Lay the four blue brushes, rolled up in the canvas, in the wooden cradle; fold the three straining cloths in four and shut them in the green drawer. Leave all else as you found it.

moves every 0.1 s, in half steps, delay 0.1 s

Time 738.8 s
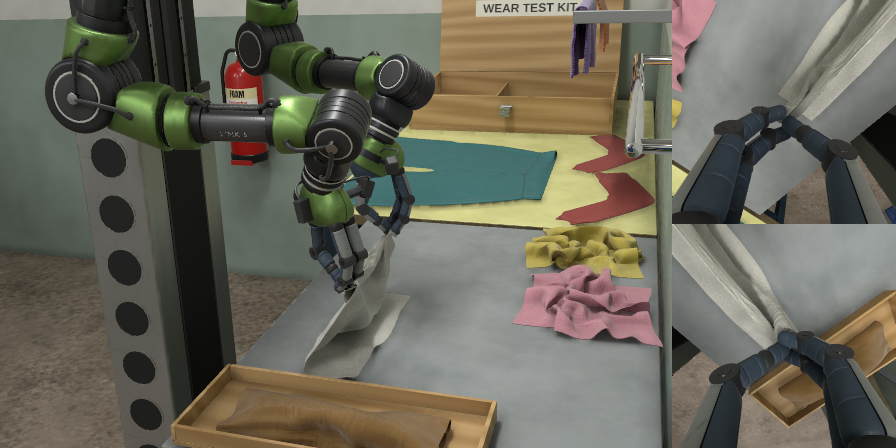C520 R497615520518598494561484422000t500497641i512502644m488505645e416547531 L518615575517598494404515477000t500506645i512494647m488503645e467550645

R517410494505536479500 L511410496482464485500
R517410494505534479500 L513408495483466487500
R517410494505534479500 L515410495483466487500
R517410494505534479500 L517410494483466487500
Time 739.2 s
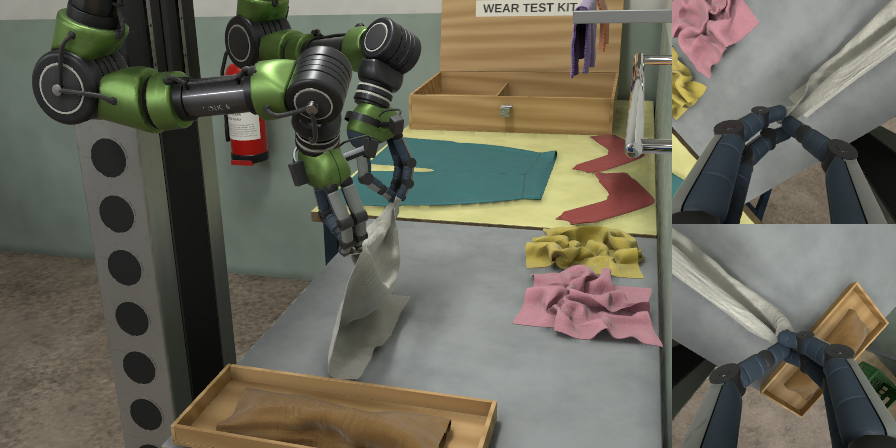C520 R500601519527596492542480411000t500497641i512502643m488505645e411545535 L520601574527596489412520457000t500506645i512494647m488503645e462548650

R519410493505534477500 L519410493483466487500
R521410493505534477500 L521410493481464488500
R528414490505536477500 L526414491480464486500
R536420488507538478500 L536420488480462486500
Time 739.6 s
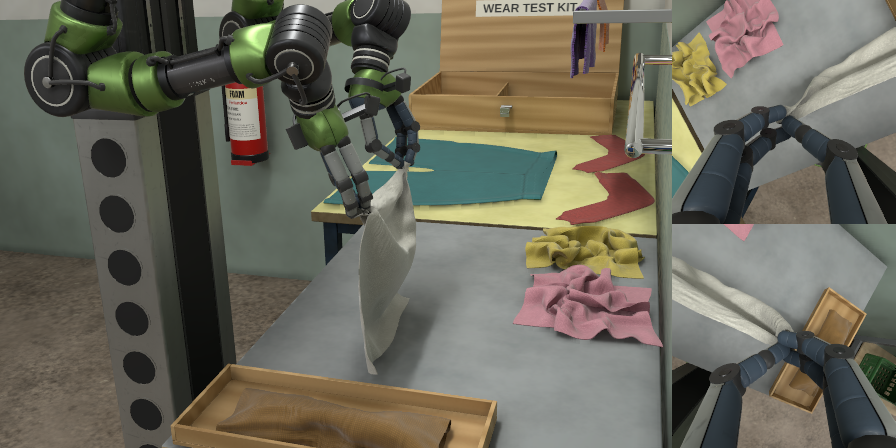C520 R504586518536592488522479405000t500497641i512502644m488505645e408543538 L523586573535592486424520439000t500506645i512494647m488503645e459546653

R550428485509536482500i500490495 L549428483482464491500
R560438479510534486500 L560438479484466497500
R572450475511530490500 L572452475485468501500
R579462470514530493500 L579462472486470503500
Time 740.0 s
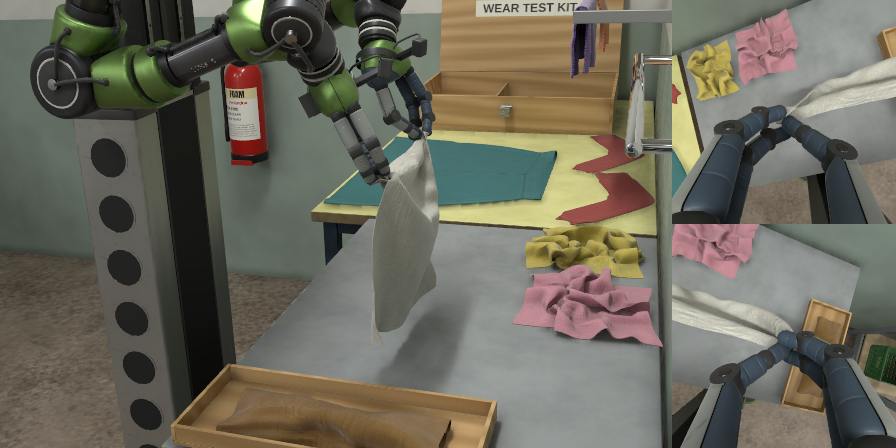C520 R511575515542589484501482402000t500498641i512502644m488504645e410544538 L531575571542589485438517423000t500506645i512494647m488503645e460547652

R583472471515528495500 L585470470486472503500
R585476470515528495500 L585474470487472505500
R585478470513528495500 L585478470487472505500
R583480471513528495500 L583482471487472505500
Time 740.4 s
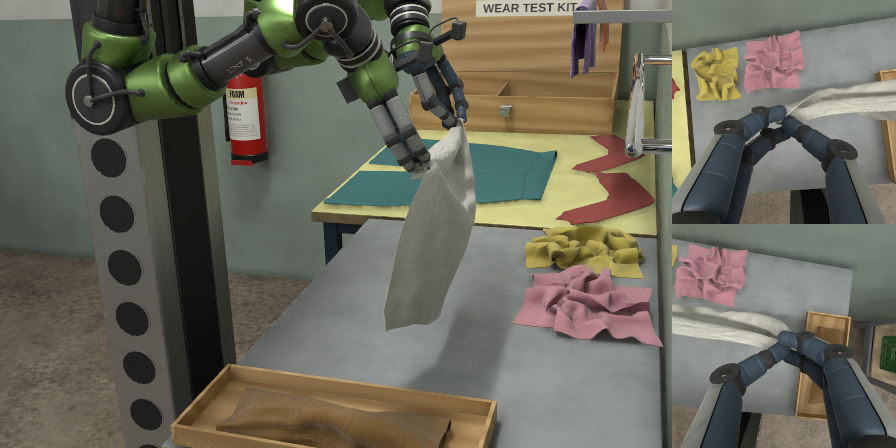C520 R524570511542589485485491402000t500498641i512502644m488504645e422549533 L544570566543589485451509413000t500506645i512494647m488503645e466550642

R579486472512524498500 L577488473489476506500
R570492476508518499500 L570492476492482507500
R557498480507512502500 L557498480496488506500
R542502486 L542500486498492505500
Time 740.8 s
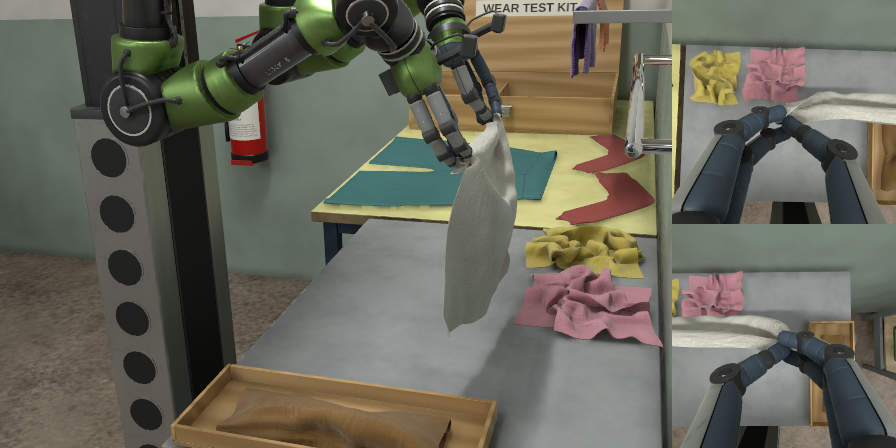C520 R537568506541590485472497404000t500498641i512502644m488504645e435552528 L556568562541590486462503408000t500506645i512494647m488503645e475553633

R525502491503504501500 L525502491
R509500497
hold
hold
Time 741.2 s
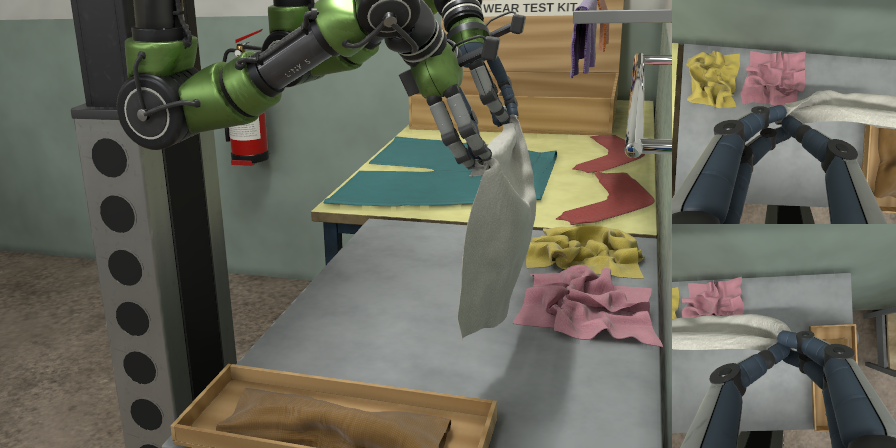C520 R542569505540591486470498405000t500498641i512502644m488504645e441553526 L561569560540591486464501407000t500506645i512494647m488503645e480553629

hold
hold
hold
hold
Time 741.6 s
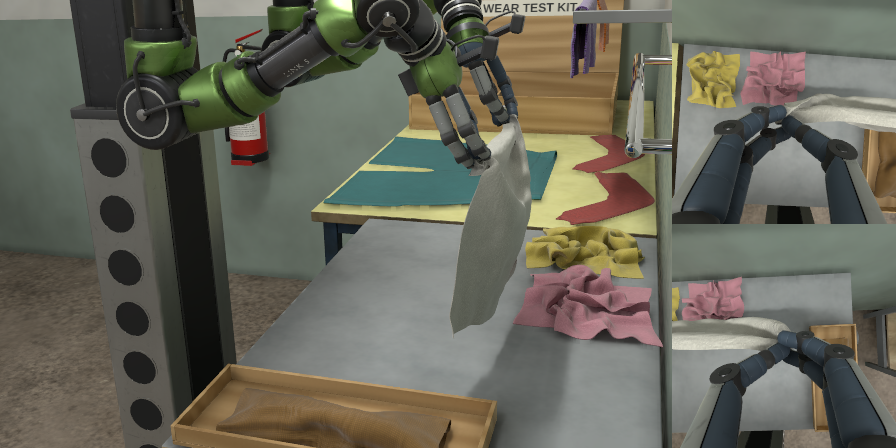C520 R541569505540591486470498405000t500498641i512502644m488504645e441553526 L561569560540591486464501407000t500506645i512494647m488503645e480553629

hold
hold
hold
hold
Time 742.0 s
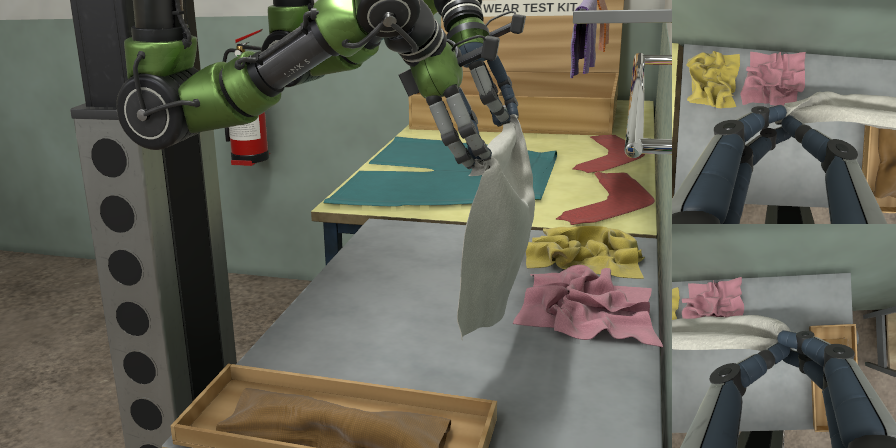C520 R541569505540591486470498405000t500498641i512502644m488504645e441553526 L561569560540591486464501407000t500506645i512494647m488503645e480553629

hold
hold
hold
hold
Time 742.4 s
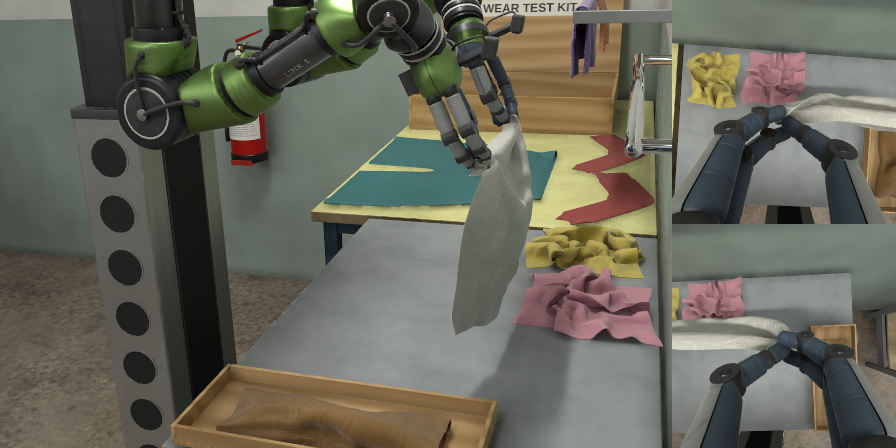C520 R541569505540591486470498405000t500498641i512502644m488504645e441553526 L561569560540591486464501407000t500506645i512494647m488503645e480553629

hold
hold
hold
hold
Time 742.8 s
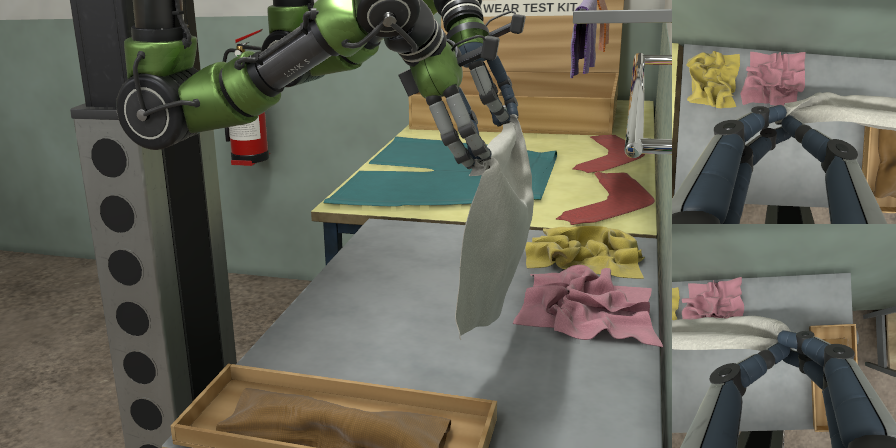C520 R541569505540591486470498405000t500498641i512502644m488504645e441553526 L561569560540591486464501407000t500506645i512494647m488503645e480553629

hold
hold
hold
hold
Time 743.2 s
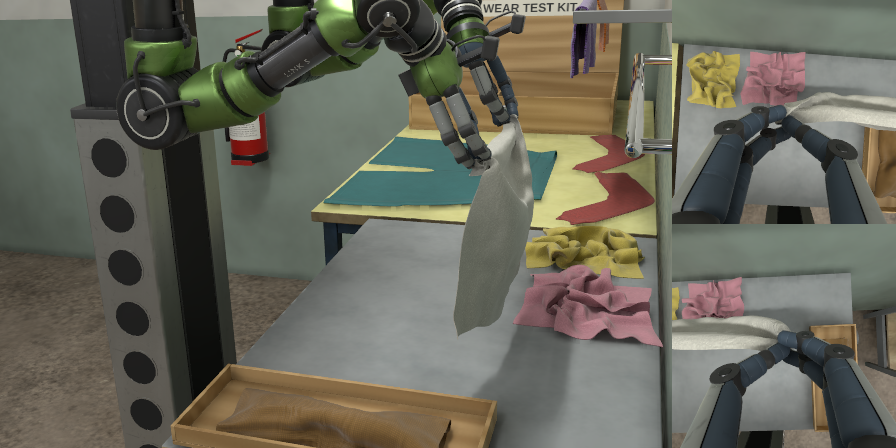C520 R541569505540591486470498405000t500498641i512502644m488504645e441553526 L561569560540591486464501407000t500506645i512494647m488503645e480553629

R489508504503502503500 L489508504501500502500
R479520507504504505500 L477520508500498506500
R464536512506506506500 L462536513501496508500
R453546518507506508500 L451546517501494510500
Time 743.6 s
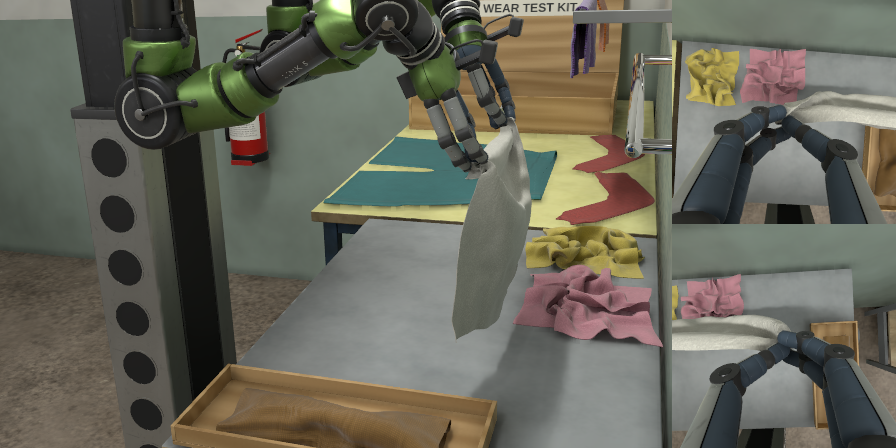C520 R540571505538591486469499405000t500498641i512502644m488504645e440553526 L559571560538591486465501406000t500506645i512494647m488503645e480553630

R446552521506504511500 L443554520502496512500
R442554522506502511500 L440556521502498512500
R441556520504500511500 L440556521502498512500
R441556520504500511500 L441556520504500511500
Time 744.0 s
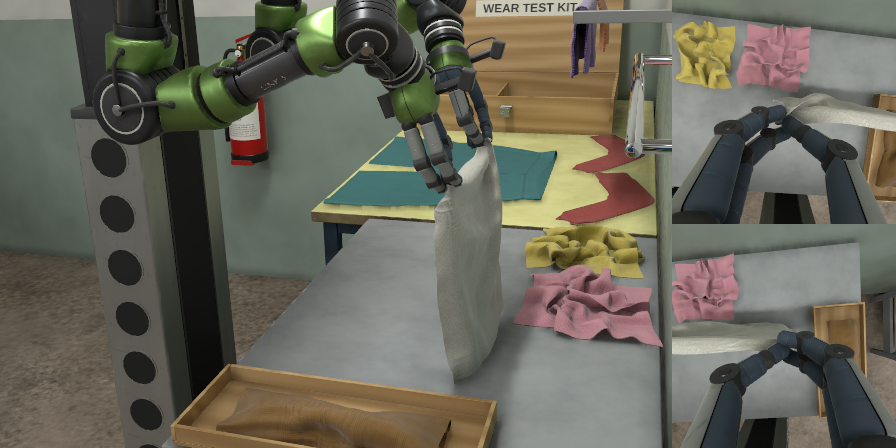C520 R532579508533594489467500406000t500498641i512502644m488504645e432552529 L551579563533594488467500406000t500506645i512494647m488503645e473552635

R441556520504500511500 L442556522504500511500
R440558523505500513500 L442558522504500511500
R440558523505500513500 L442558522504500511500
R440556523504500511500 L440556521504500511500
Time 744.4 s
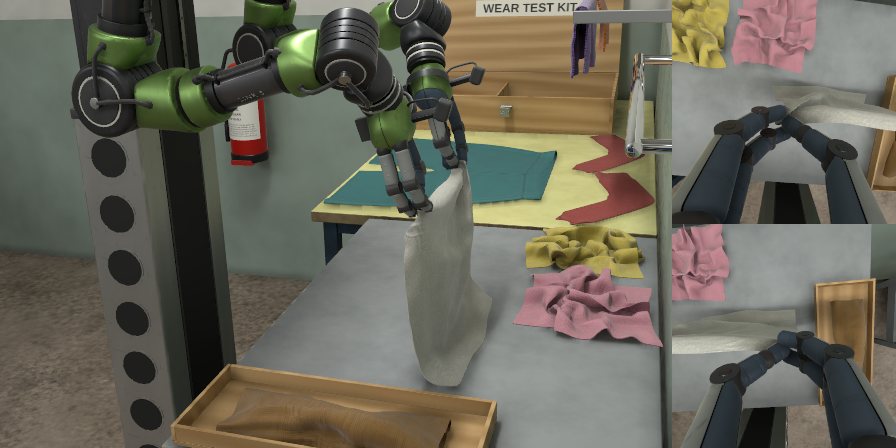C520 R522588511527596491467500406000t500498641i512502644m488504645e424550533 L542588567527596490467500406000t500506645i512494647m488503645e467551641

R441556520504500511500 L440556521504500511500
R440556521504500511500 L441556520504500511500
R441556520504500511500 L441558520504500511500
R441556520504500511500 L441558520504500511500
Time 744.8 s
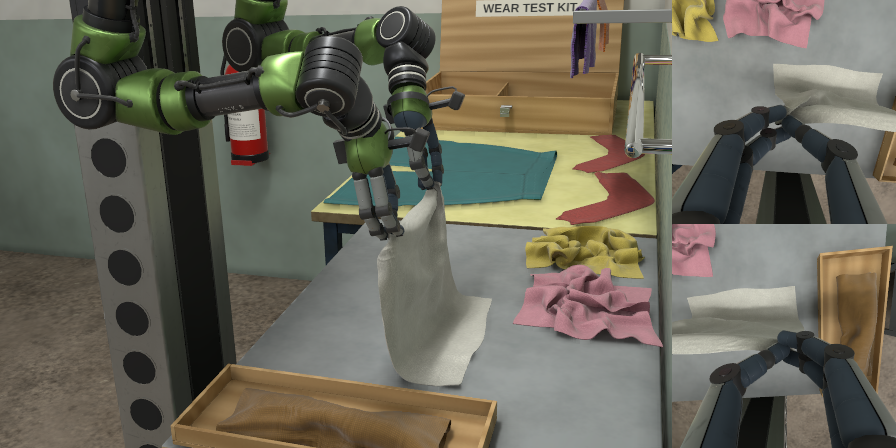C520 R513597515521598493467500406000t500498641i512502644m488504645e418547536 L532597570521597492467500406000t500506645i512494647m488503645e461549646

R441558520504500511500 L442558522505500513500
R441558520504500511500 L442558522504500511500
R441558520504500511500 L443558520504500511500
R443558520503500509500 L443558520503500509500
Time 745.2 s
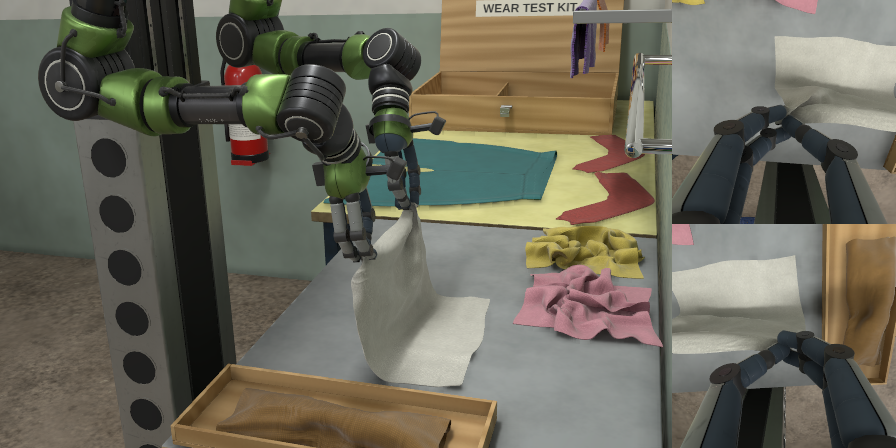C520 R504607518515599495467500406000t500498641i512502644m488504645e412545539 L523607573515599495467500406000t500506645i512494647m488503645e458547651

R444560522503500509500 L443558520503500509500
R446560521503500509500 L443560520503500509500
R444560522503500509500 L445560519503500509500
R445560519503500508500 L445560519503500509500
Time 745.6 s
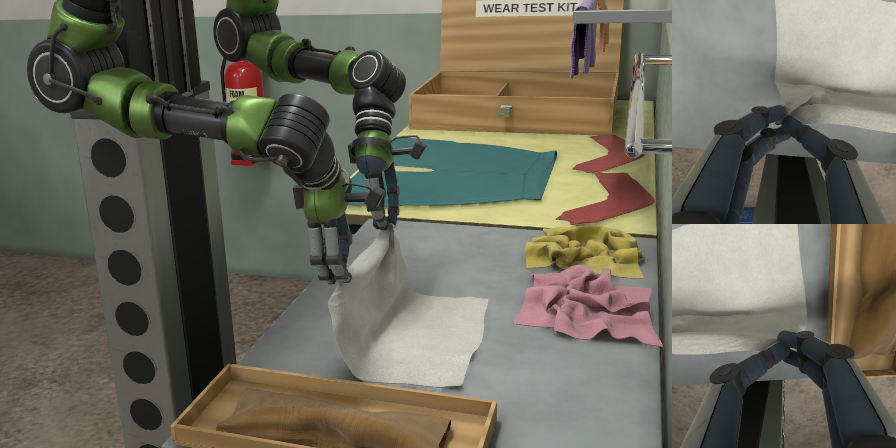C520 R495616521509600497467500406000t500498641i512502644m488504645e408542541 L514616576510599497467500406000t500506645i512494647m488503645e456545655

R445560519503500508500 L445560519501500508500
R445560519503500508500 L445562519501500508500
R445560519503500509500 L446562521503500508500
R445560519503500509500 L446562521503500509500
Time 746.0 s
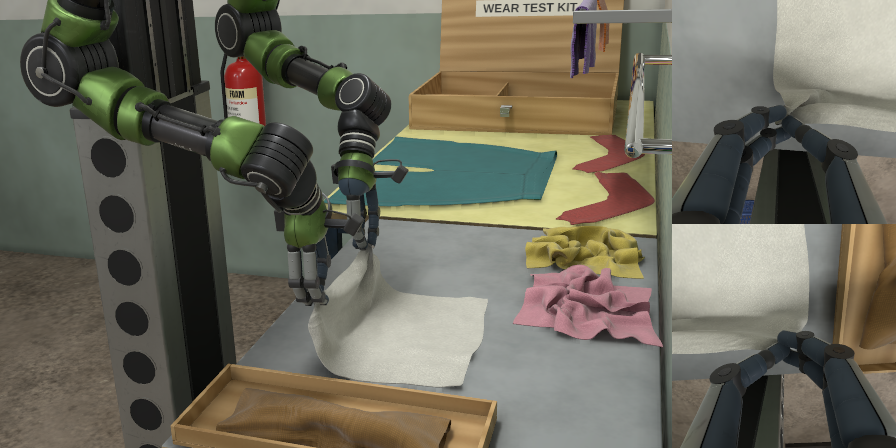C520 R486626524505600499467500406000t500498641i512502644m488504645e405540543 L505626579505600498467500406000t500506645i512494647m488503645e456543660

R447562518503500509500 L447562518503500508500
R449562518 L449562518503500508500
R453560516 L453558516
R458554514501500502500 L458554514
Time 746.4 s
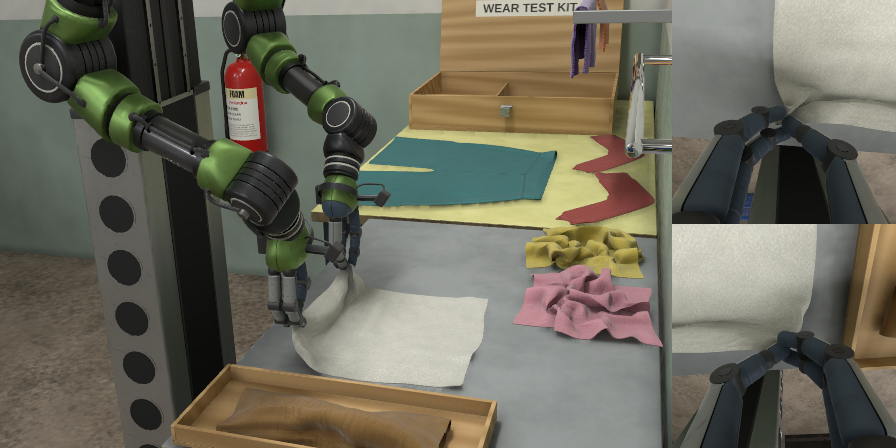C520 R478636527501600500467501406000t500498641i512502644m488504645e404539545 L497636582501600500467500406000t500506645i512494647m488503645e459542663

R468544511 L468544511
R475534509 L477534508
L487520505
R494510502
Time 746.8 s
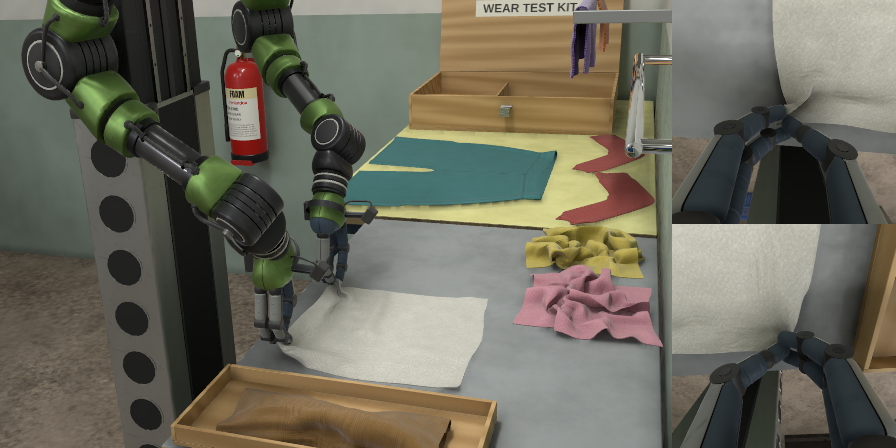C520 R472643529500600500467501406000t500498641i512502644m488504645e404539547 L492643584500600500467500406000t500506645i512494647m488503645e463542666

hold
hold
R500500500
hold
hold
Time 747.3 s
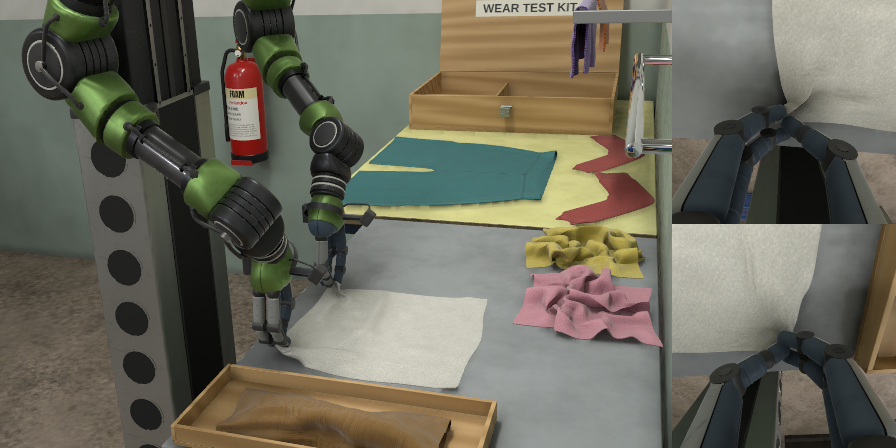C520 R472643530500600500467501406000t500498641i512502644m488504645e404539547 L491643584500600500467500406000t500506645i512494647m488503645e464542666

hold
L501500497
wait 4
R499500498t500512494i500491496m500488494 Lt500480489i500518491m500513493
R497500497t500504498i500498498m500496497 L501500502t500489493i500509494m500503496
R496500495t500488503i500513502m500510501 L499500503t500507499i500493499m500485501
R494500494t500481504i500518502m500520502 L498500505t500518501i500482500m500479502
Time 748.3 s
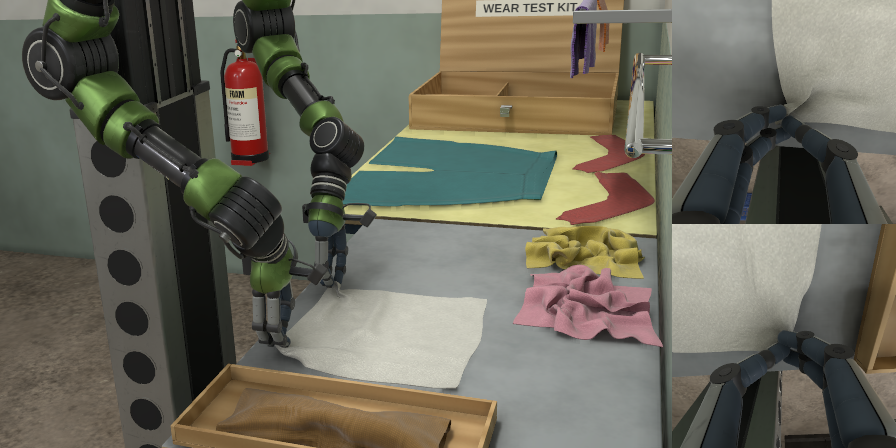C520 R472643529500600501467501406000t500498641i512503644m488504645e404539548 L491643584500600500467500406000t500506644i512494647m488502645e464543666

Rt500479504m500520502 L498500505t500522502i500480501m500476502
R496500495t500484502i500514502 L498500507t500515502m500482501
Ri500509501 L498500507i500494500m500490500
L498500507
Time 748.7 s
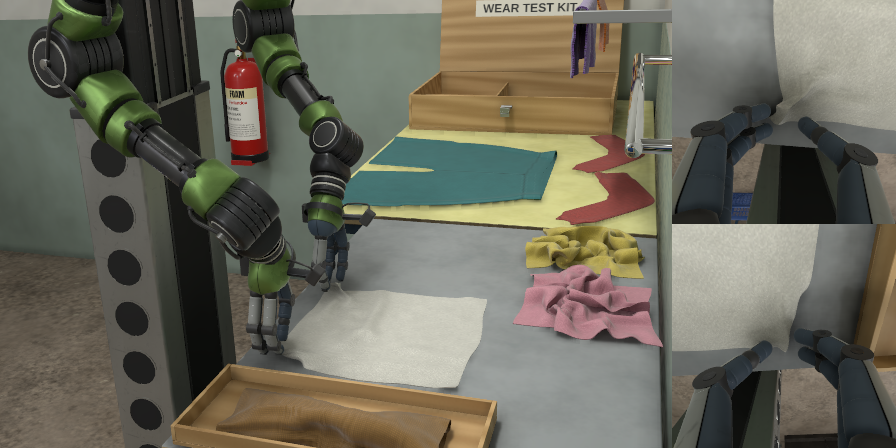C520 R471643529500600501467501406028t500477645i512520646m488524647e406539550 L491644585500600500467500406031t500526645i512476647m488478647e463542666

Rt500499500
hold
hold
hold
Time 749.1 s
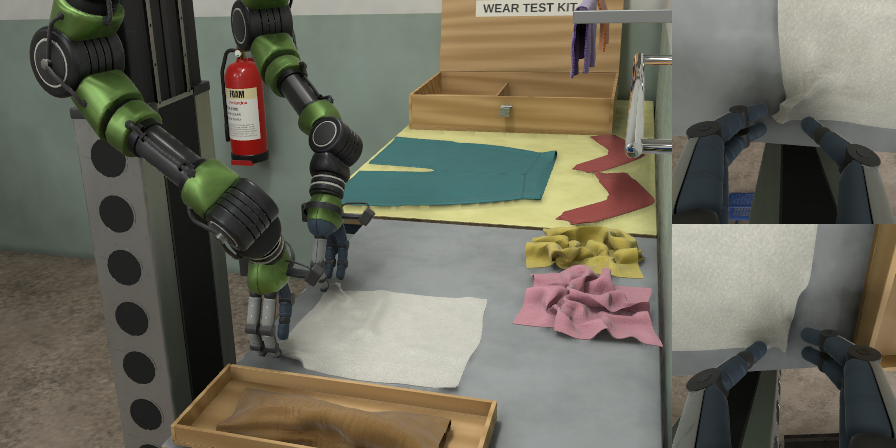C520 R471643528500600500467501406036t500473645i512526647m488526647e406539550 L491644586500600500467500406035t500527646i512474647m488474647e463542667

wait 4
R501498497 L501484502500502500500
R501496497 L503468501500504500500
L503468501
R500498500
hold
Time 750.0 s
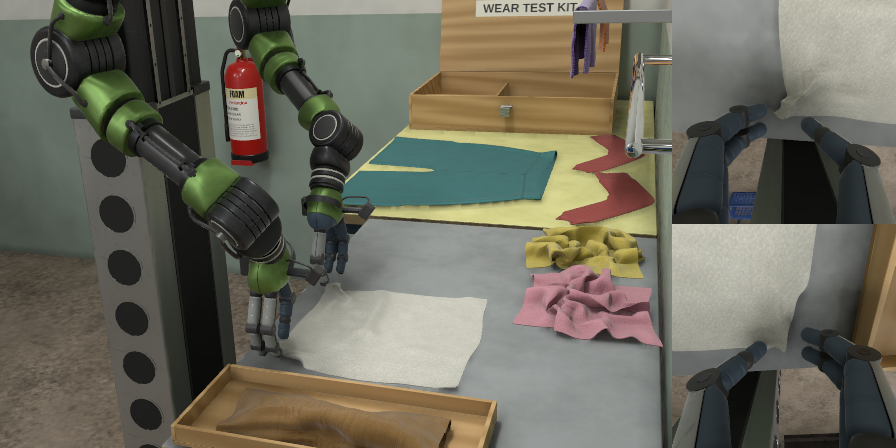C520 R471643528500600500467501406036t500473645i512526647m488526647e406539551 L491640586500600500466500406035t500527646i512474647m488474647e461541668

hold
hold
R511490494500492500500t500504500i500496500m500495500 L512492498500508500500t500495500i500504500m500504500
R522480490498482501500t500505500i500495500 L525484493500516500500t500494500i500505500m500505500
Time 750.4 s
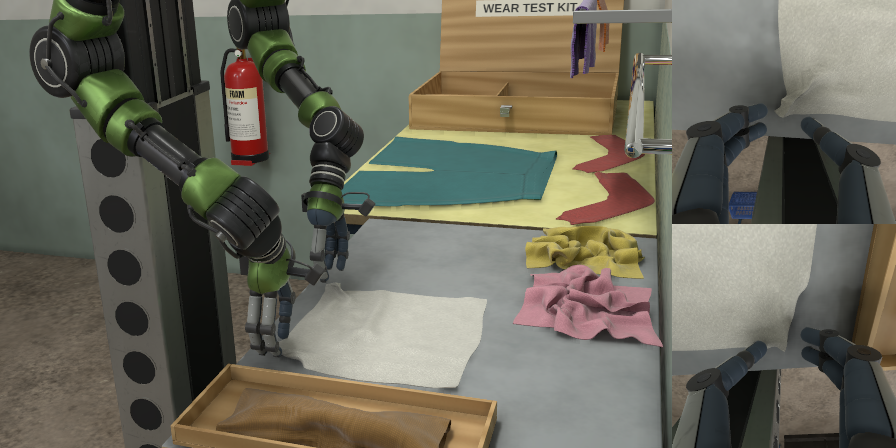C520 R471643528500600500467501406036t500473645i512526647m488526647e406539550 L491639586500600500465500406035t500527646i512474647m488474647e461541668

R540468482498470501500t500505500i500495500m500495500 L544476487500528500500t500494500i500505500m500505500
R553464477497460499500t500505500i500495500m500495500 L557474480500536500500t500499500i500501500m500501500
R562466472497454497500t500505499i500496499m500495499 L564476478501542497500t500494498i500504499m500504499
R563474474497452497500t500502500i500498500m500498500 L566482477501546497500t500498500i500503500m500503500
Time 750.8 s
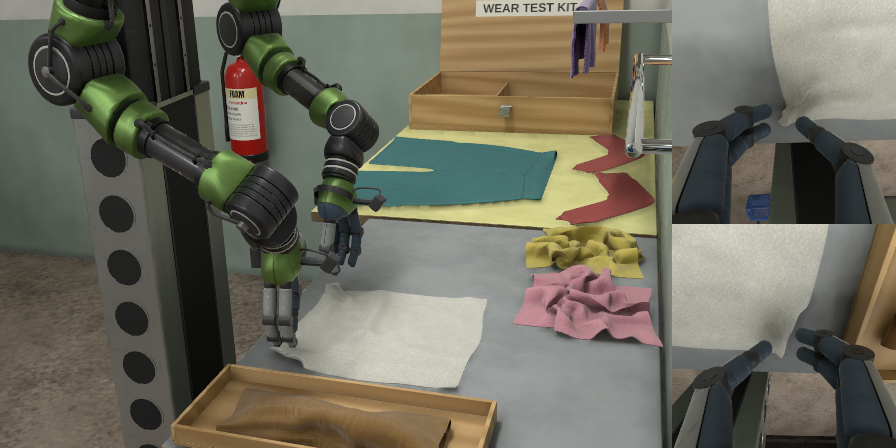C520 R477638526500600499483499401023t500479645i512520647m488520647e407541546 L497636584500600500452500412025t500521646i512479646m488479647e457543661

R563480474496452495500t500505499i500496499m500496499 L564488478501548496500t500496498i500503499m500503499
R563484474496452495500t500499500i500500501m500501500 L564490478501550496500t500493498i500505499m500505499
R562486472495452493500m500501500 L564492478501548496500t500501500i500500501m500500501
R562486472495452493500t500498501 L564492478500548494500i500499501m500499501
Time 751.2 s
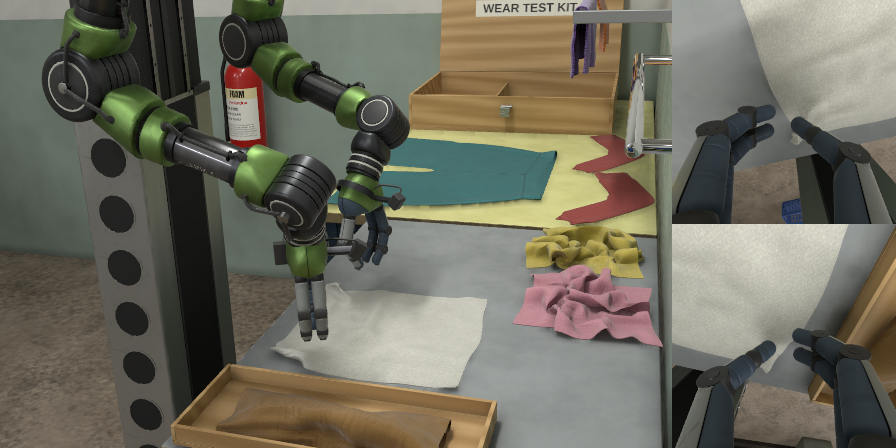C520 R487635521504600498509497400019t500482645i512518647m488517646e413545539 L508634581502600499431501428014t500515644i512483646m488483646e459547651

R562486472495452493500 L564492478500548494500t500505502
R562488472495452493500i500500499 L564494478500548494500
R562492472494452496500 L564496478501548496500
R565498473495452498500 L564500478503548497500
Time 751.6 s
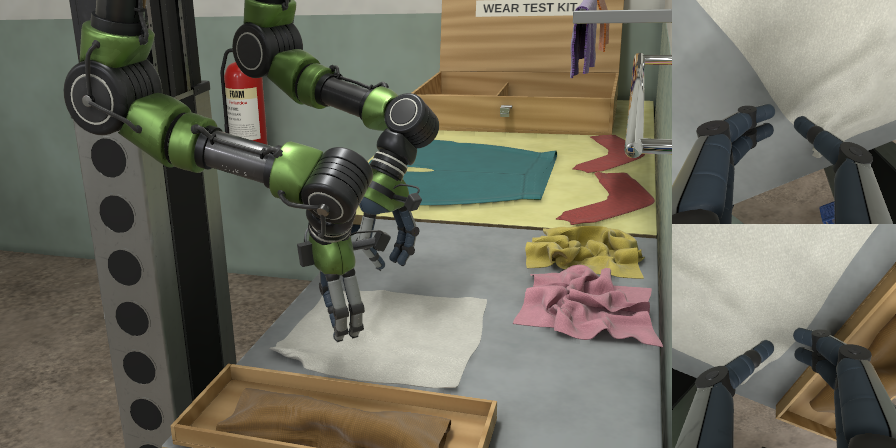C520 R497633517509600497535494406021t500480646i512518647m488518646e422549533 L518633577506600498414504449020t500520646i512482647m488482647e467550642

R565502473496450501500 L564504478504546499500
R567506474496450501500 L564508476504546499500
R567510473497450503500 L564510478504546499500
R567512473494452502500 L562510478504546499500
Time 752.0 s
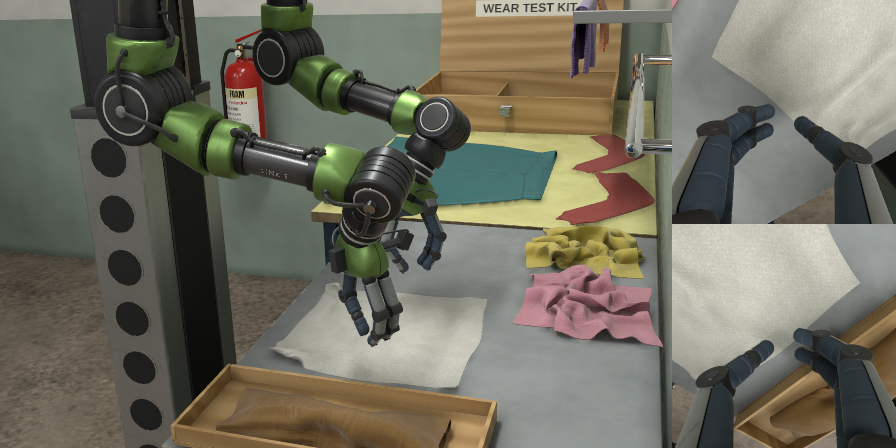C520 R508634513509599497559492420021t500480646i512518646m488518646e433552528 L528634573506600498404505472021t500520646i512482647m488482647e477553633

R565512473495452504500 L562510478504546499500
R565510475494452502500 L562512478502546499500
R565510475497452503500 L562512478502546499500
R565510475497452503500 L560512479502544499500
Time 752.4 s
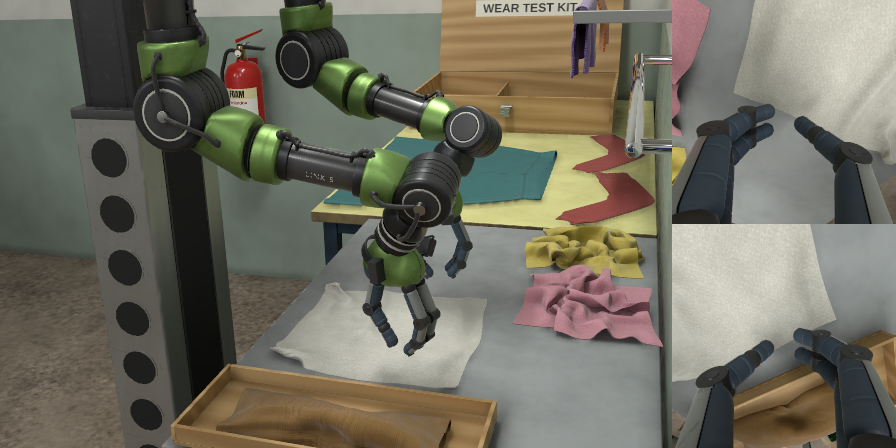C520 R518636508509600497578491438021t500480646i512518646m488518646e446553523 L539636570506600498400506497021t500520646i512482647m488482647e487553624

R559510475497454503500 L556510478504542499500
R554510479496458501500 L550508480504538499500
R543508483496468501500 L541506484502530499500
R532504489498476501500 L530504489501522497500
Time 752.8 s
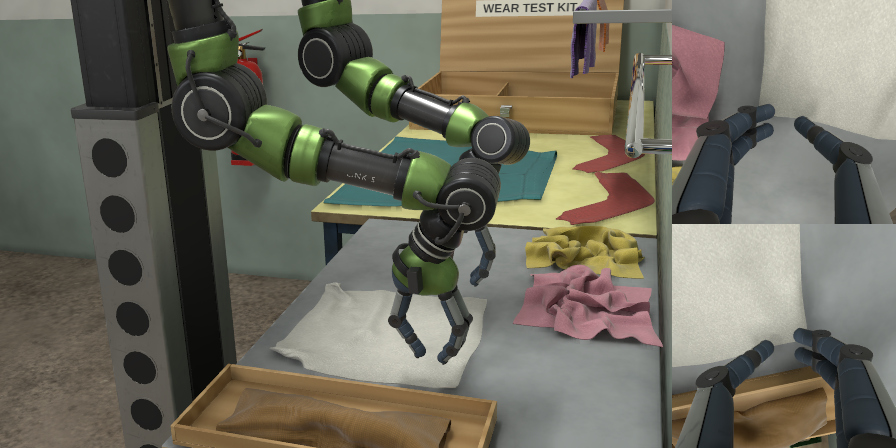C520 R528638504508600497591492459021t500480646i512518646m488518646e459552520 L548638567506600498402506520021t500520646i512482647m488482647e498551616

R519502493498486501500 L518502496501514497500
R508500497
hold
L498498501500500500500
